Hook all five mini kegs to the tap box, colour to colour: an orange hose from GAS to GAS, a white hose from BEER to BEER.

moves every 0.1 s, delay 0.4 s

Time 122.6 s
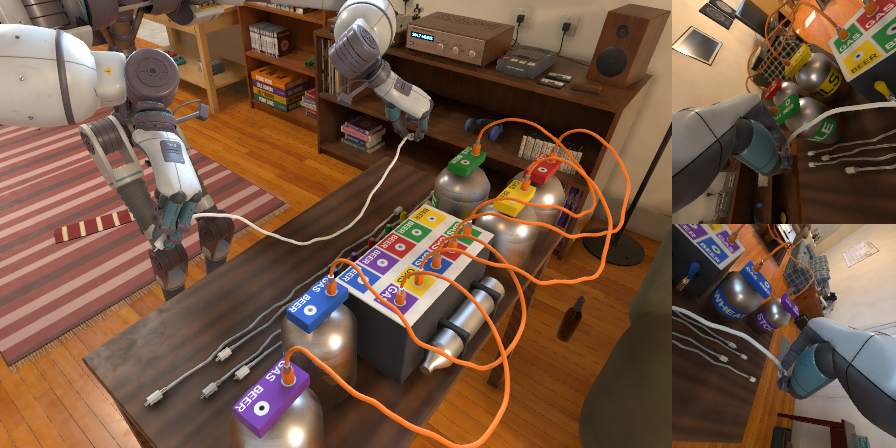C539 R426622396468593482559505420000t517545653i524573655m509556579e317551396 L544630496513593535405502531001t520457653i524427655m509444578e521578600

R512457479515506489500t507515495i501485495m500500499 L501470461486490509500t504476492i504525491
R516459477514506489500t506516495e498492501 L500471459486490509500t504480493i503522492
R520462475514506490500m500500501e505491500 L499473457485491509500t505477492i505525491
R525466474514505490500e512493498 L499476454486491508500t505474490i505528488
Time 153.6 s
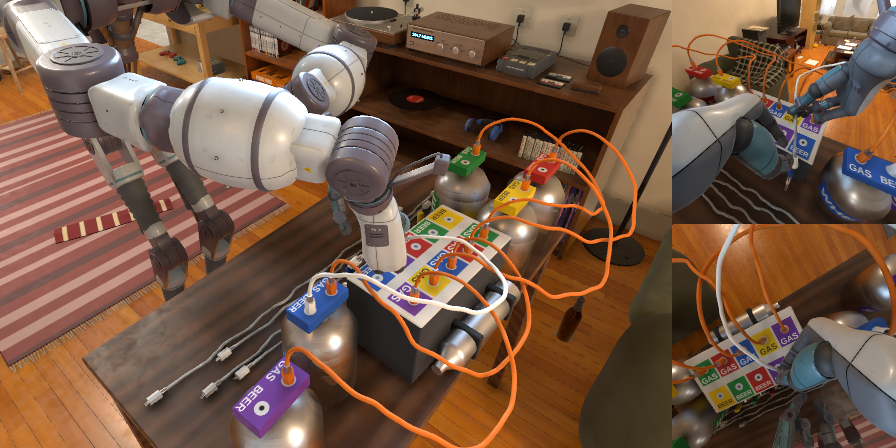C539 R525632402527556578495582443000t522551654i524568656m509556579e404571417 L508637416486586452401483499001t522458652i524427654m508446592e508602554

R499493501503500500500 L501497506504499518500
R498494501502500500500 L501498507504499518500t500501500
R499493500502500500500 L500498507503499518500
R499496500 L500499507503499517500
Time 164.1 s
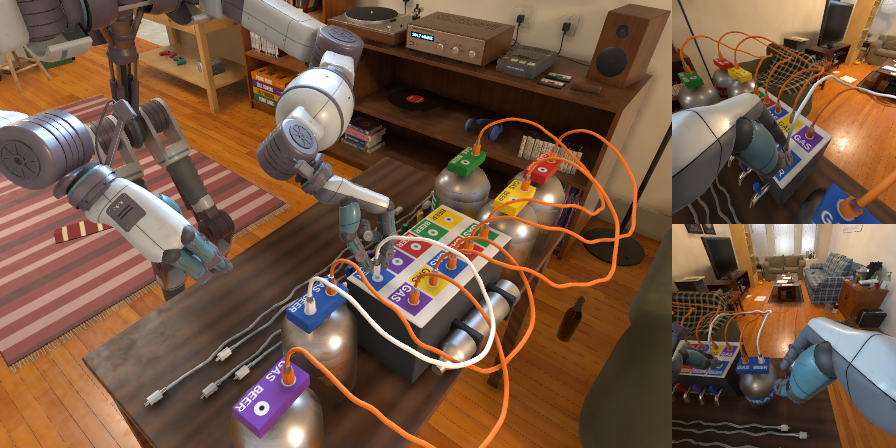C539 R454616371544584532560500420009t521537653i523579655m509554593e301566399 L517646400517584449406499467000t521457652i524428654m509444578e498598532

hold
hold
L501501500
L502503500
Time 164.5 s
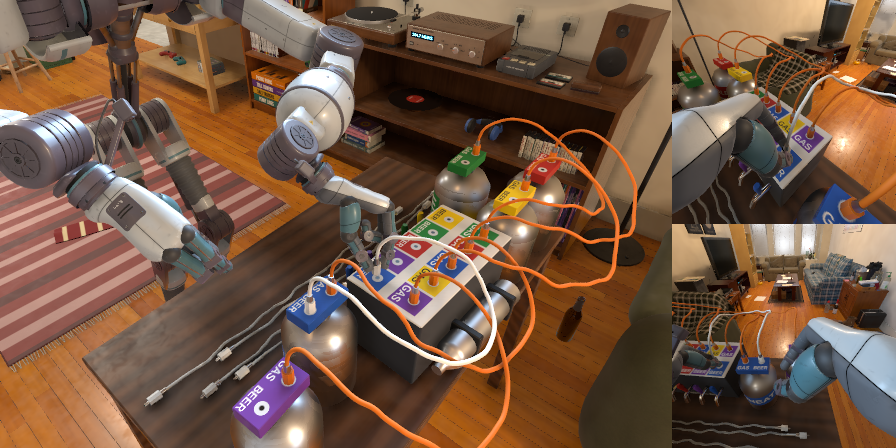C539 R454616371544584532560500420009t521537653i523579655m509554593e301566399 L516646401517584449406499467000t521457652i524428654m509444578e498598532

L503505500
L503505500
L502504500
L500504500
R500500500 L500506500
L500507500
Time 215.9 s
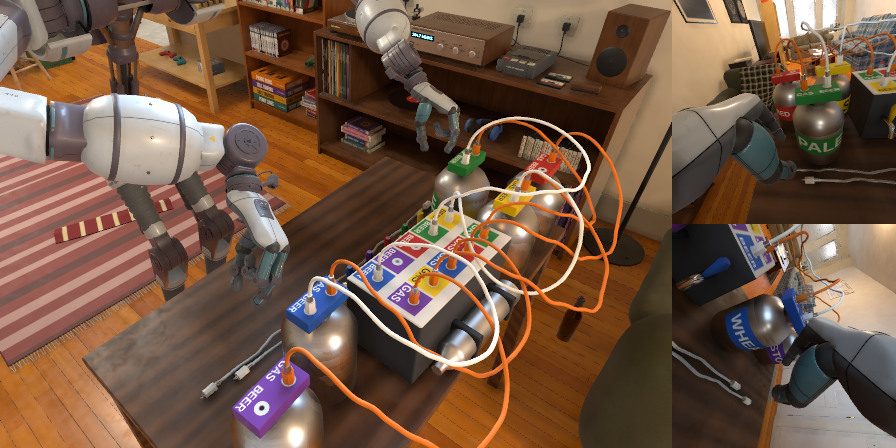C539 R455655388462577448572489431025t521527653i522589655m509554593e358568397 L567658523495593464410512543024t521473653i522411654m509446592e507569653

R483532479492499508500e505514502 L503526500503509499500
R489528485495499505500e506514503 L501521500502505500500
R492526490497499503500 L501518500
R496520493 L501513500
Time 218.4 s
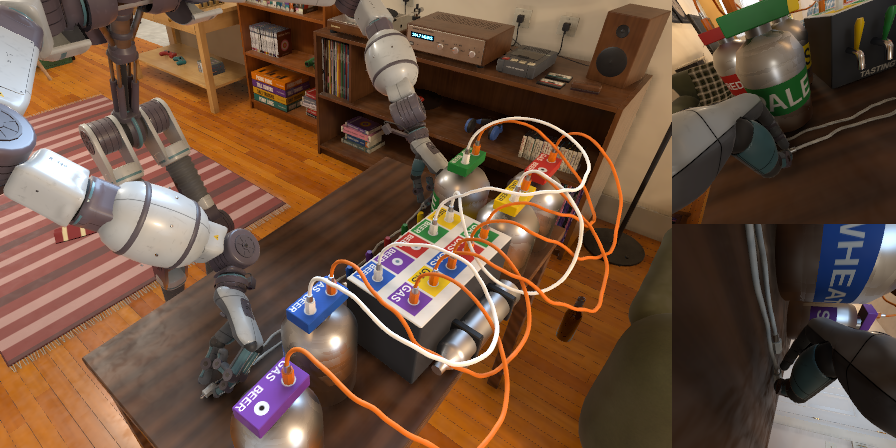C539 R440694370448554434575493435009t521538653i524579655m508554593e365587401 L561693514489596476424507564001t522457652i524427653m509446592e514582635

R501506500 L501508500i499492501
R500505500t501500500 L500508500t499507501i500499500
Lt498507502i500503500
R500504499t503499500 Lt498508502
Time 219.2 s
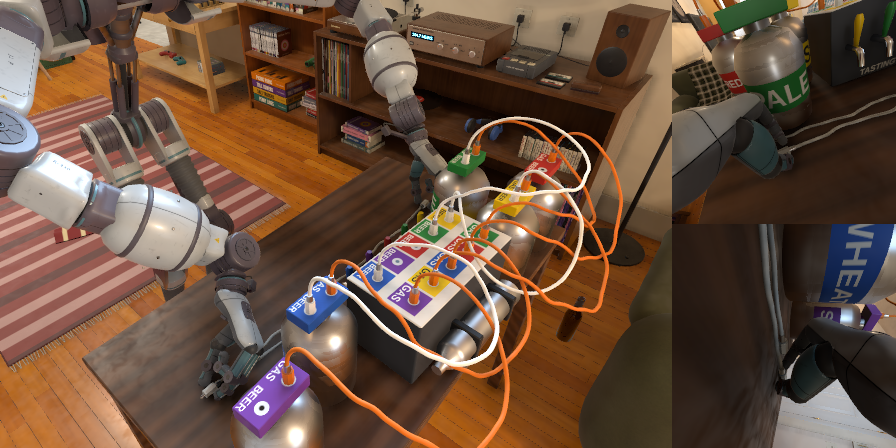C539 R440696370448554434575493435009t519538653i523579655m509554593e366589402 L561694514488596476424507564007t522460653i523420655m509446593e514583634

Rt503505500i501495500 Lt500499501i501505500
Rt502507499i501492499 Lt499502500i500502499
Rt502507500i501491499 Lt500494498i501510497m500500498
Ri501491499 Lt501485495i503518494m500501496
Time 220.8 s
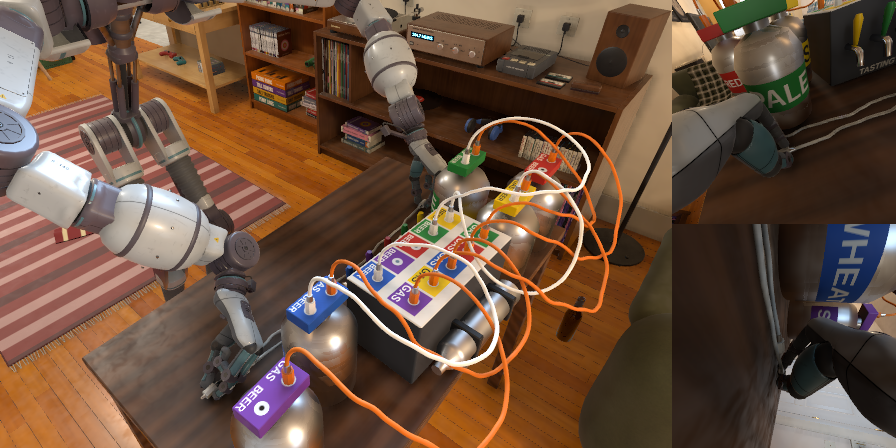C539 R440695369448554434575492435000t520546652i528574656m509555584e365589401 L561694514488596476424506564000t522457652i524429654m509446581e514583634

R489491513t506512497i497484494m500501498 L487505512t499505502i499497501m500500502
R487494515t506509498i498488496 L484504514m500501505
R487497514t506512497i502487496 L483504514m500501506
R488498512t504512496i502489496e496498498 L485504512m500500505e495498512
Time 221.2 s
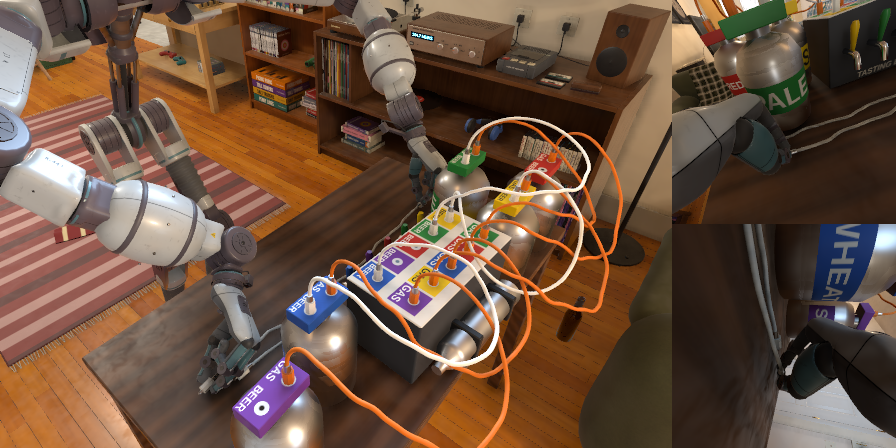C539 R438692372448554434575493435000t519545653i527573656m509555580e363586400 L559692516489596476424507564000t523450651i525435653m509445579e512583638

R491499510t502512496 L488505509
R495499505 L493505506m500500502
R499500501
hold
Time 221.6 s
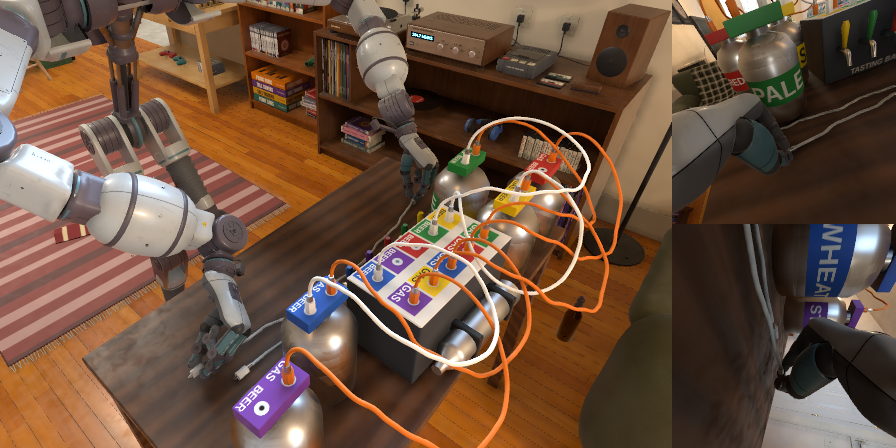C539 R433690378448555434575493435002t523543654i524573656m509556579e359585399 L553692521489596475424508564000t522454652i525431654m509446585e510583644

R500500500 L500500500500500500500m500500501
hold
L500501500t500499500i500503500
Li500502500
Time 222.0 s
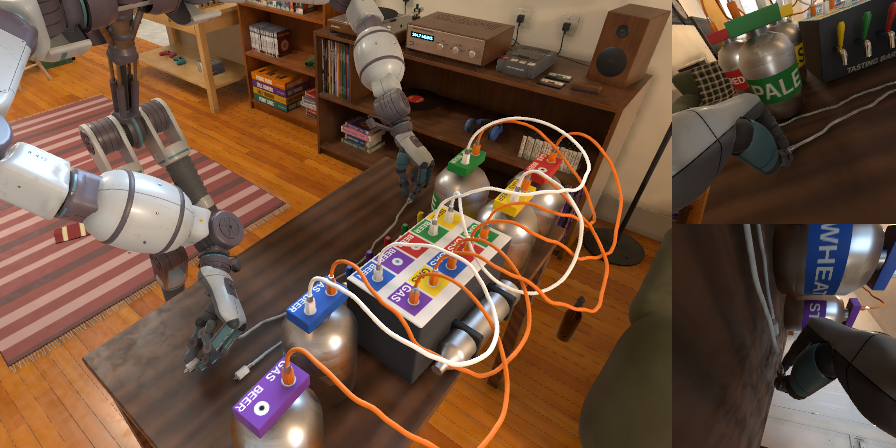C539 R431689379448555434575493435002t522543653i524574655m509556579e359584399 L551692522489596475424508564000t522454652i524430654m509446587e509583645

Rt500511497
hold
hold
hold
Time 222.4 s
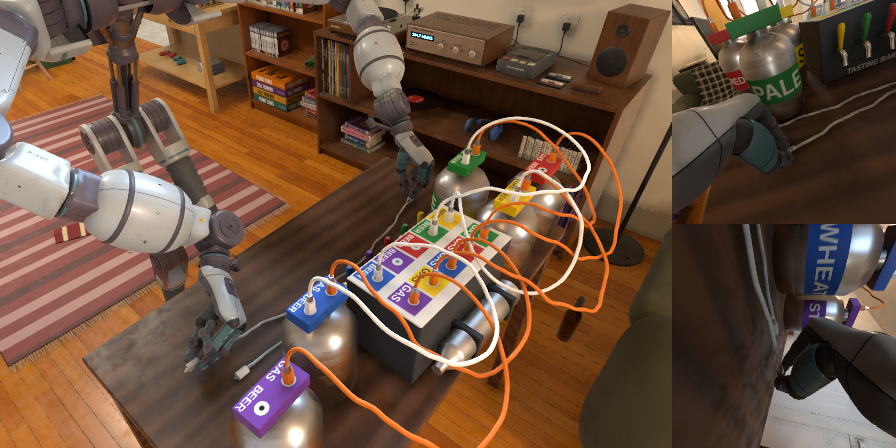C539 R431689379448555434575493435002t522543653i524574655m509556579e359584399 L552692522489596475424508564000t522453652i525432654m509445588e509583646

hold
hold
hold
hold
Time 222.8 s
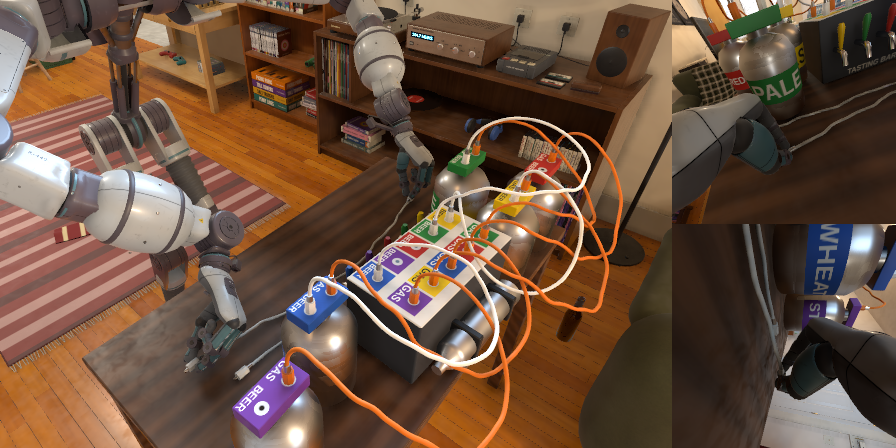C539 R431689379448554434575493435002t521543653i524574655m509556579e359584399 L552692522489596475424508564000t522453652i525432654m509445588e509583646

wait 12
Rt500512497
L499501500501500499500t500501500i500500499
L499500500503500498500t500504500i500496500m500500502
L499499500505499497500t500508501i499491501m499500505
L499497499507499495500t500509501i499490501
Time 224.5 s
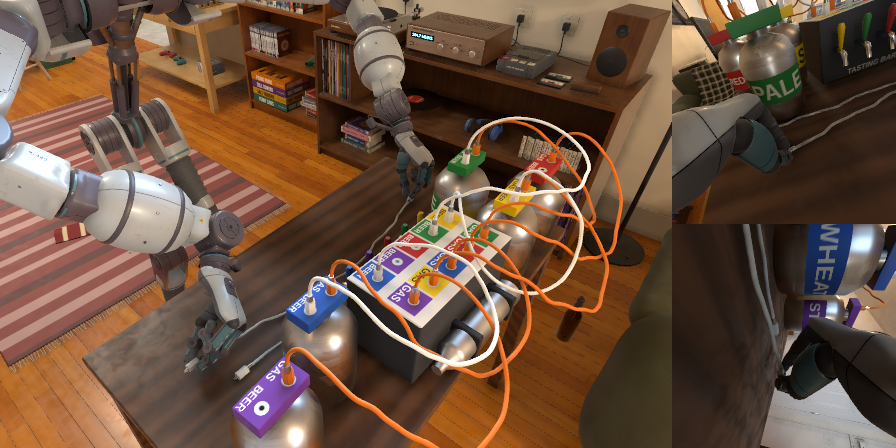C539 R431689379448554434575493435002t521543653i524574655m509556579e359584399 L552692522489596475424508564000t522453652i525432654m509445588e509583646

L498496498509499493500
L497495497511499492500m500500501
L497495497512499490500
L497494497514499489500
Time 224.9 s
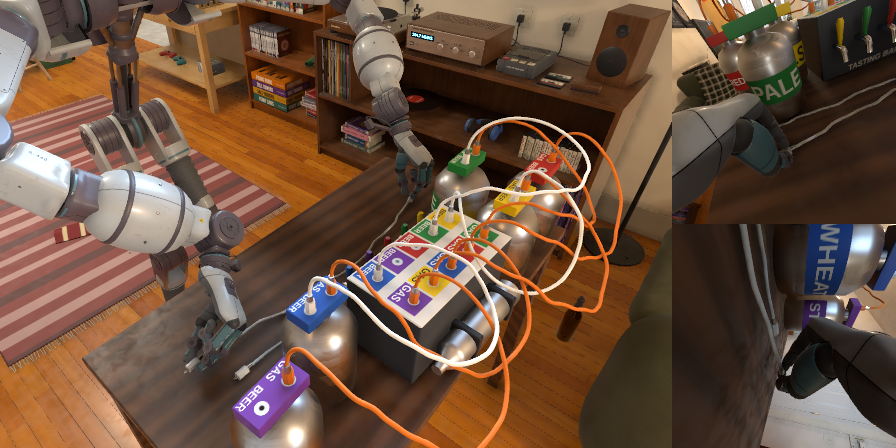C539 R431689379448554434575493435002t520543653i524574655m509556579e359584399 L551692522494598481423508564004t522460653i524424654m508446592e509583645

L497494497515499489500e508500482
L497494497515499488500e509499478
L496495497515498488500e509500477
L496495497515498488500e509503475
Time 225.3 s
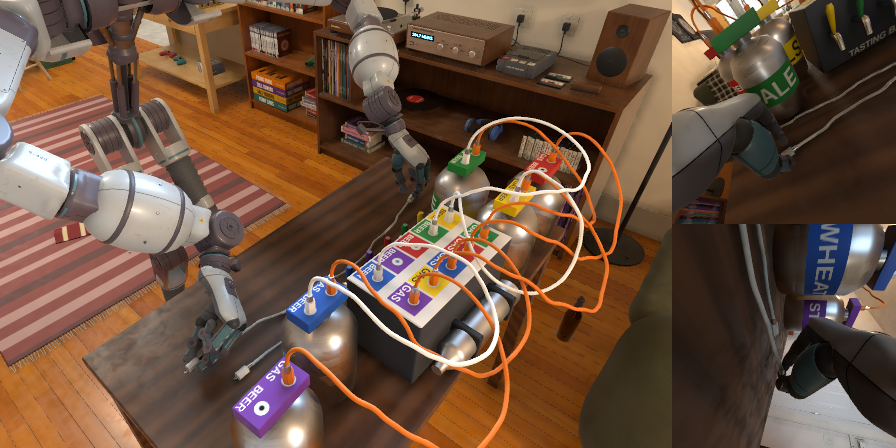C539 R431689379448554434575493435002t520543653i524574655m509556579e359584399 L551689522508600497424508564009t522463653i524421654m508446593e511584641

L496495497515499489500e509503473
L497495497515499489500e509503471
L497495497515498488500e509503468
L497497497515498488500
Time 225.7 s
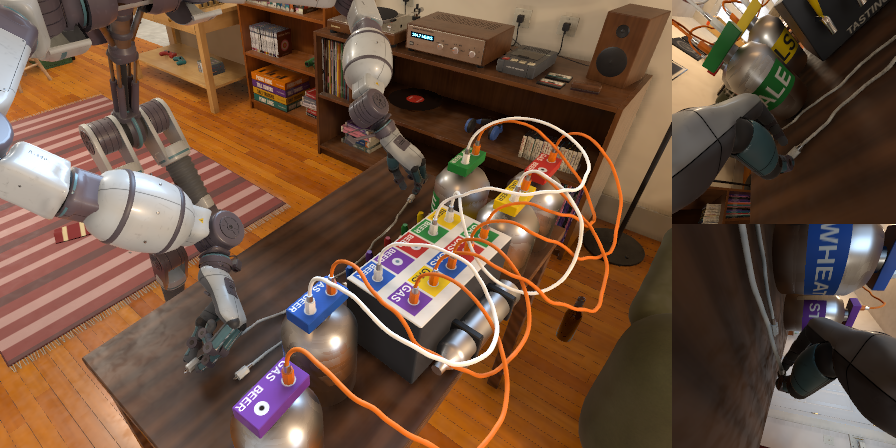C539 R431689379448554434575493435002t520543653i524574655m509556579e359584399 L550687521524595518423508564009t522463653i524421654m508446593e514584632

L497496497516499488500
L498496497516499488500
L497497498515498489500
L497497498514498490500
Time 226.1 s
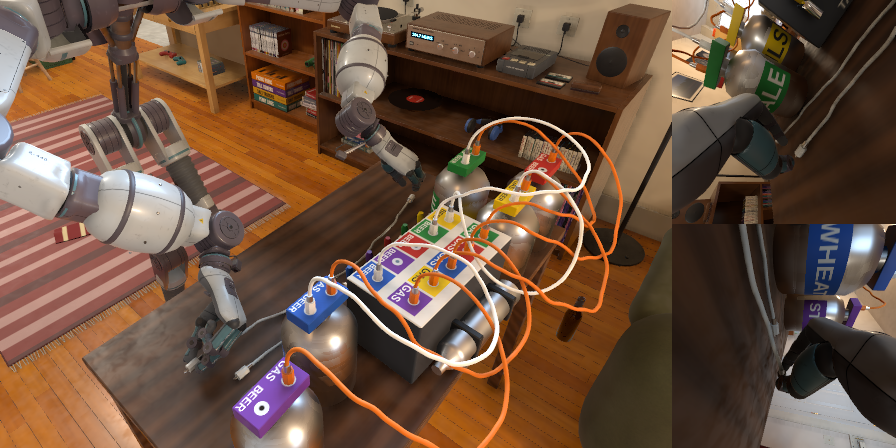C539 R431689379448554434575493435002t520543653i524574655m509556579e359584399 L550684521539585537424507564009t522463653i524421654m508446593e517585620

L498497498512499491500e503503471
L499498498510499492500
L499499499508499493500
L498500500507499495500
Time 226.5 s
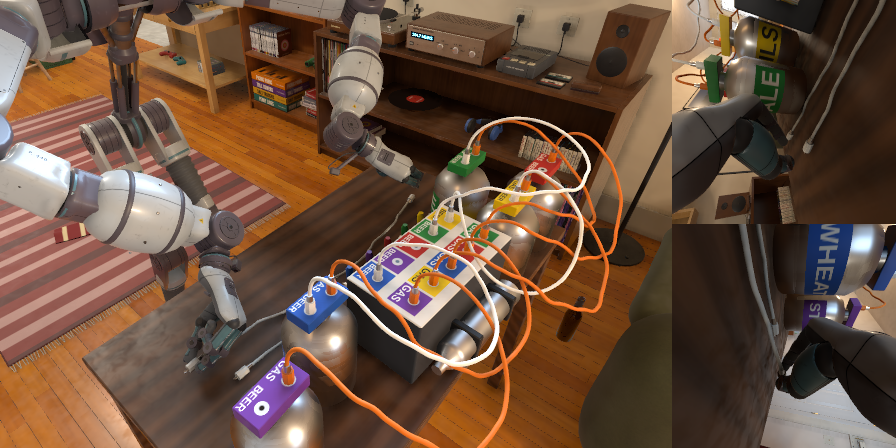C539 R431689379448554434575493435002t520543653i524574655m509556579e359584399 L549682521550568553423507564009t522463653i524421654m508446593e519588608

L499499500
Rt503512496 L500499500502500499500
hold
hold
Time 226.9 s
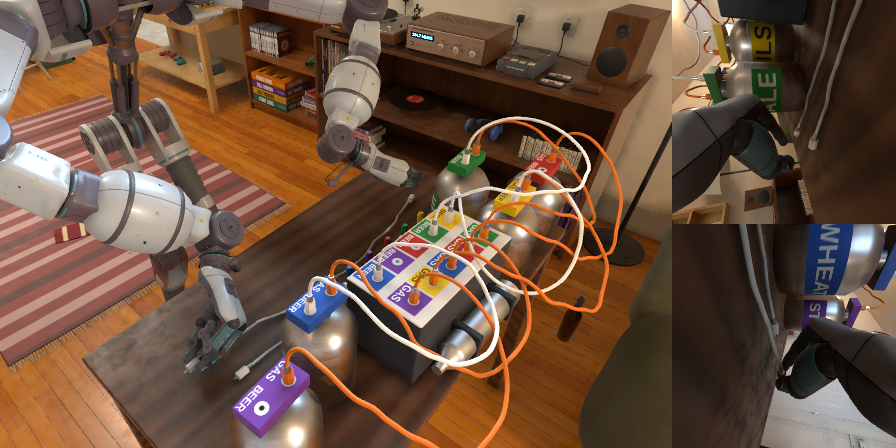C539 R431689379448554434575493435002t520543653i524574655m509556579e359584399 L549681521556556561423507564009t522463653i524421654m508446593e519589600

hold
L504508497500495500500
L508515495500489500500
L509519493500487500500
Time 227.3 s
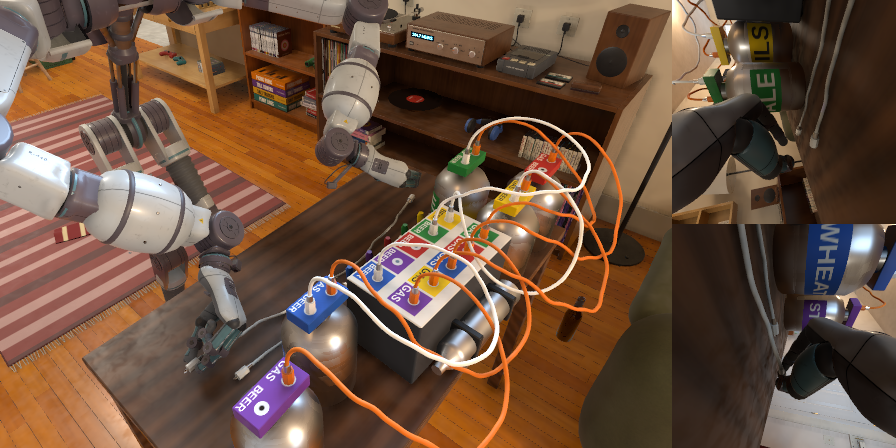C539 R431689379448554434575493435002t520543653i524574655m509556579e359584399 L549680521556554562423506564009t522463653i524421654m508446593e519589599

L508518494500488500500e496515475
L505519496500493499500e496512481
L502520499e496511489
L500519500
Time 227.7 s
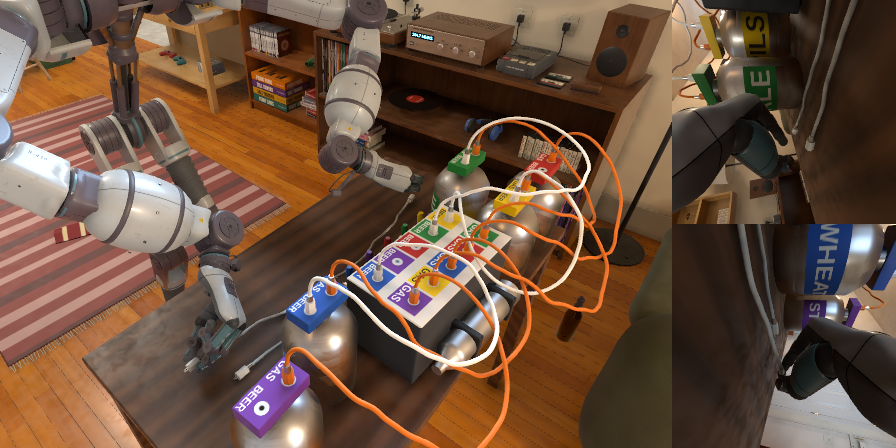C539 R431689379448554434575493435002t520543653i524574655m509556579e359584399 L551685520548554569416506554009t522463653i524421654m508446593e518594592

L500514500499500500500
L500512500
L500509500
L500506500
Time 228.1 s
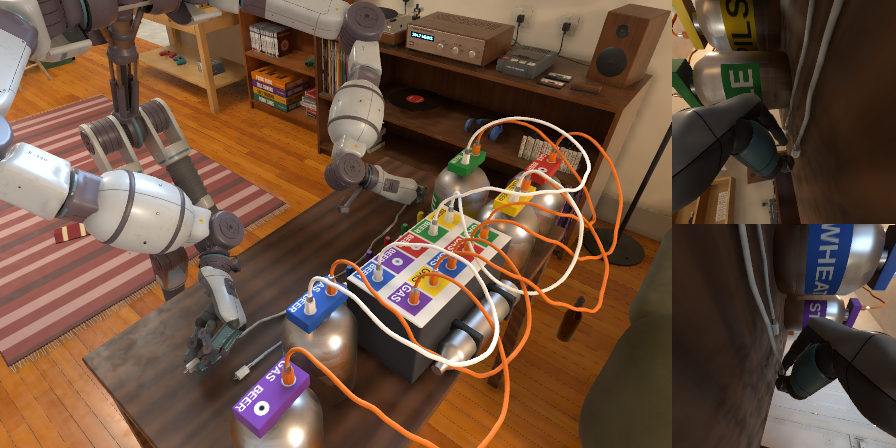C539 R431689379448554434575493435002t520543653i524574655m509556579e359584399 L552693519544554572413507549009t522463653i524421654m508446593e516599587

L500504501t502499500
Lt503493499i501505499m500500498
Lt504487497i502511497m500501496
Lt504484496i502515496
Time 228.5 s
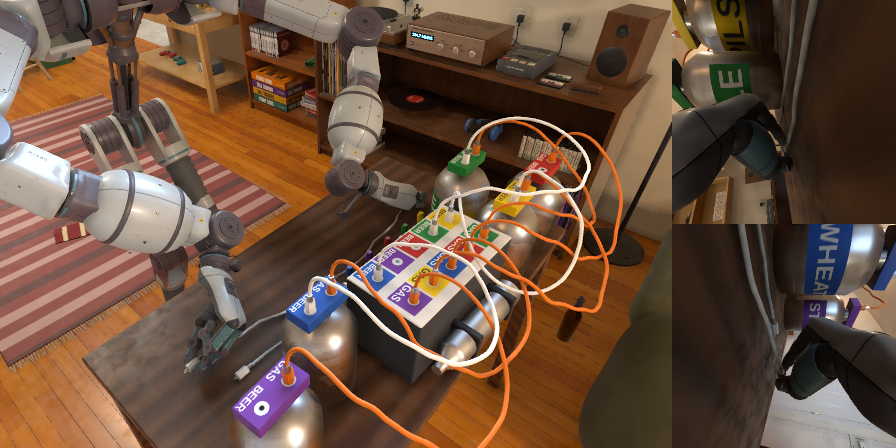C539 R431689379448555434575493435001t520543653i524574655m509556579e359584399 L552696519544554572413507548009t519463653i523421654m508446593e516601586

Lt503490497i502513496m500500496
Lt502500500i501505499m500500496
Lt502498500i501507498m500500496
Lt502491497i502515495m500500496
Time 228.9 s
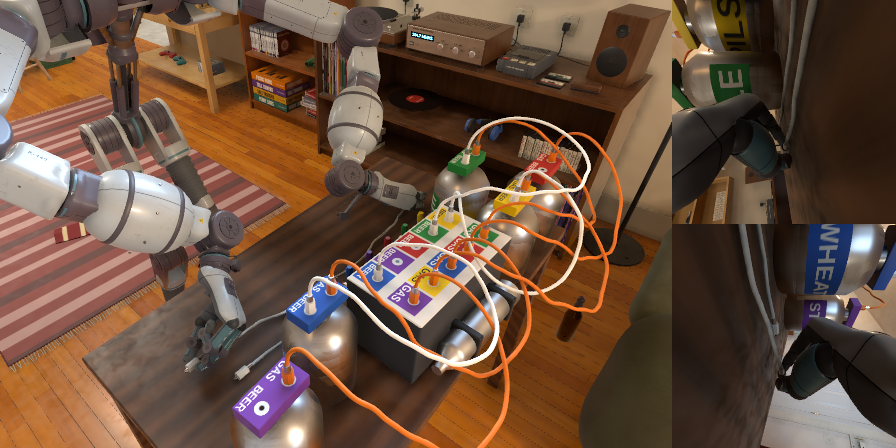C539 R431689379448555434575493435002t520543653i524574655m509556579e359584399 L552696519545554571413508548000t520455651i524423654m508446589e516601586

Lt503484495i503520493m500500496
Lm500500496
Li504521493m500500496
Lt503485495m500499497
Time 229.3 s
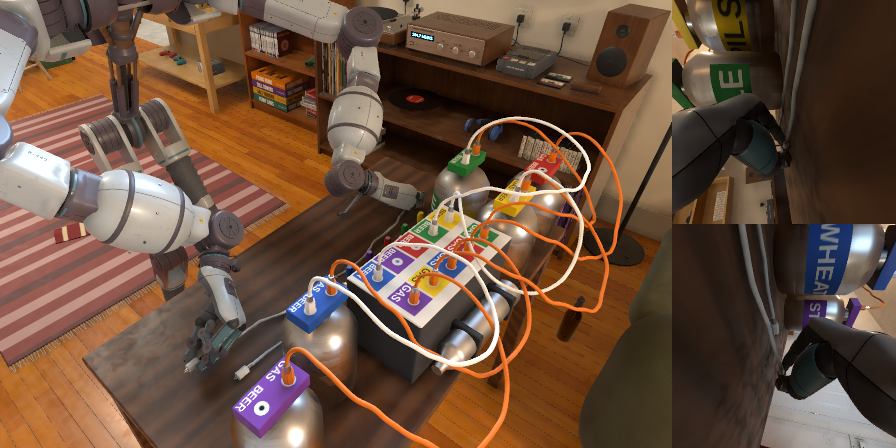C539 R431689379448555434575493435002t520543653i524574655m509556579e359584399 L552696519545554571413508548000t520455651i524424654m509446584e516601586

L499503501
L499500501t503484495m500499499
L499497501
L499493501
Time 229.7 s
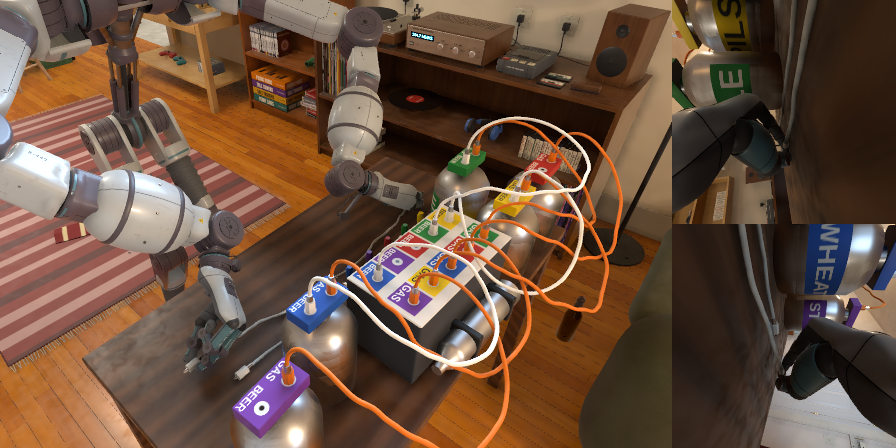C539 R431689379448555434575493435002t520543653i524574655m509556579e359584399 L552696519545554571413508548000t520454651i524424654m509446580e516601586

L500488500i502519493
L500483500t502490497i500512496m500499499e504488503
L500483500t502495499i500507498
L500489500
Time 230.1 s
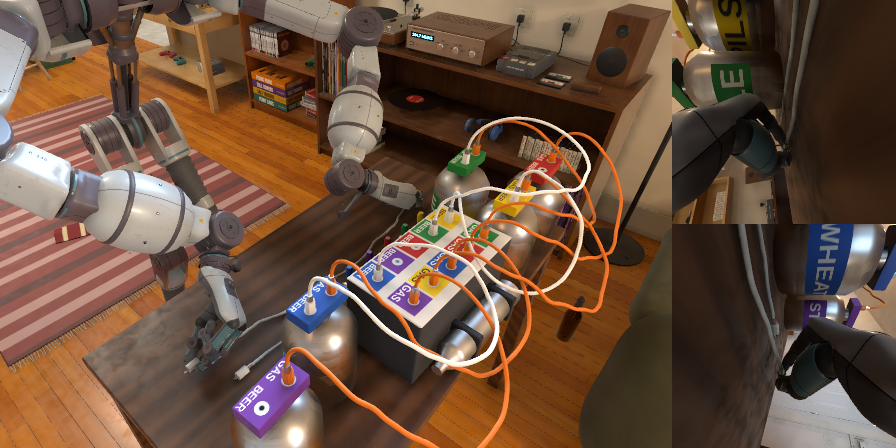C539 R431689379448554434575493435002t520543653i524574655m509556579e359584399 L552695519544554571413507549000t520455652i525425654m509445579e516601587

hold
Lt501492498i501508498
hold
R500497502t502515495i502486496 L499496500t501489497i502511497m500501501
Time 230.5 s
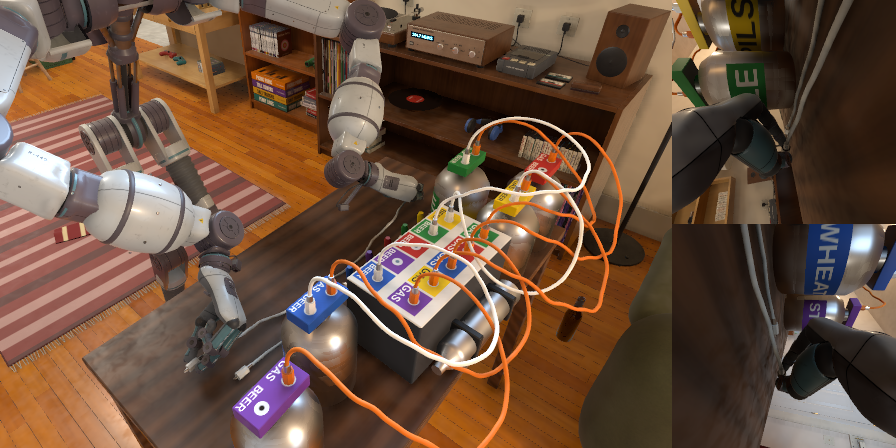C539 R431689379448554434575493435001t520543653i524574655m509556579e359584399 L552689519544554571413507549002t521456652i524425654m509444578e517597588

R501487506t502516495i502485496 L496486501t501488496i502512496
R501477510501501499500i502484495 L493475501499499500500i502513496
R502469514502502497500e494484496 L491466501497497499500t502488496e504485508
R502464516503504495500e494482496 L490460501495495499500t502487496i502514496e504483508
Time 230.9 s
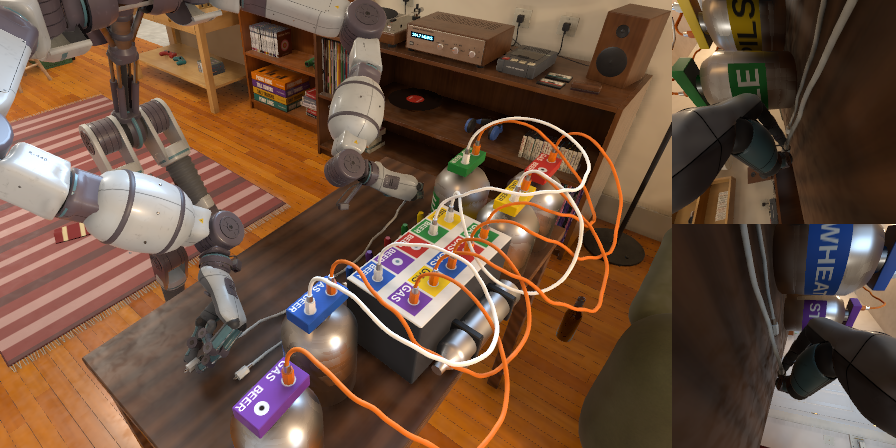C539 R431689380448554434575493435001t520544653i524574655m509556579e359584399 L552688519544554571413507549001t521456652i524425654m509444578e517597588

R504457517504507493500t503517494i503483494e492481496 L490453499493492498500t503483494i503517494e504482509
R505456517506509492500t503520493i504479493e490483496 L491451499491490497500t503480493i504521492e503485508
R506459514506509492500t503524491i504476491e491485497 L494454498491489497500t503477492i504524491e503486505
R506463512506508492500t504526490i504473489e493487497 L496460497491490497500t504474490i504526489e504478498
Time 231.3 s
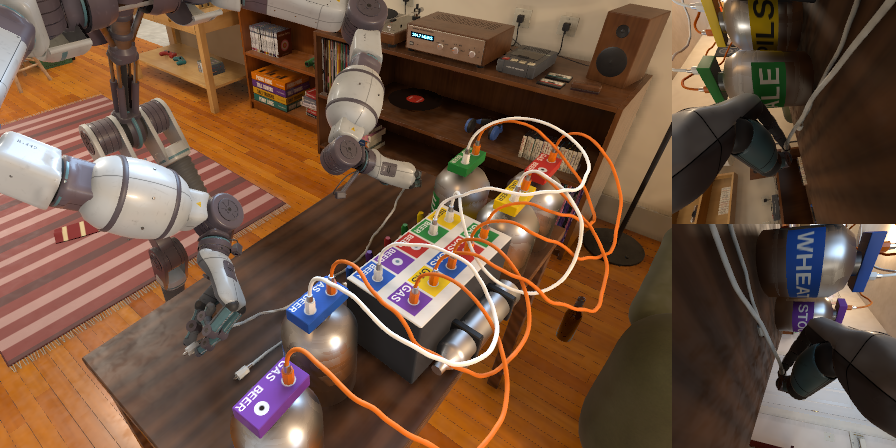C539 R432677385449558437573491433000t520544653i524574656m509556578e356578397 L549675519542557570411510545000t520456652i524425654m509445579e519591592

R507464509506508492500t505529488i505470487e493487498 L498461495491490497500t505471488i505529487e506458489
R509461508507509491500e493487498 L499457494490489496500e506442483
R511458508507511489500e494487498 L501452492489487496500e504437482
R511457508508512488500t505526490i505473489e494488499 L503453491487486496500e501444485
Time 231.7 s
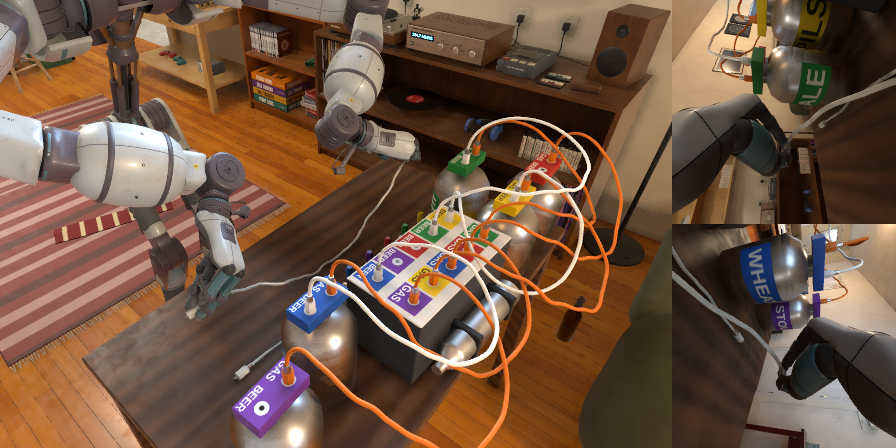C539 R435660392450569448564489424000t519544652i524574656m509556578e352572396 L545657518535565567407519531000t520455652i524426654m509445579e521584594

R513457506508512488500t504519494i503480493m500501499e495488499 L506452490487486496500e498450489
R515456503508511488500t504516495i502483494e496487499 L508453489486486496500e495452488
R516460502509511488500t504515496i501484495e498489499 L510456488486486496500e493454489
R518460500509512488500e500490500 L512457487486486496500t504478492i504523492m500499499e493454489
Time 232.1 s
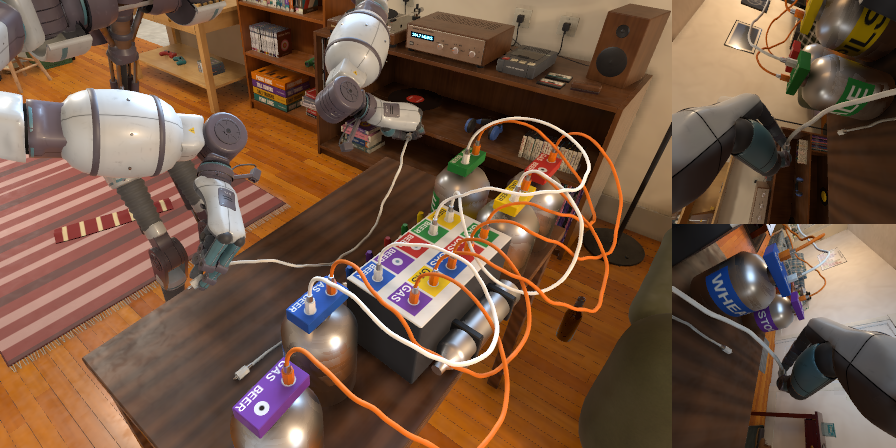C539 R439644396455581462550488414000t519545652i525574656m509556578e349567395 L545639515528574561404528511000t520455652i524426654m509445579e522560588

R520460499508512488500e504491501 L513457486487486496500i504523491e492456488
R522463498508511488500e505492501 L515459485487486496500t504479493i504521492e491464490
R523465498508511488500e506492501 L517461485487486496500t504484495i503517494e491468490
R525467497508511487500e508493501 L519462484486486496500t503488496i502512496e492472491
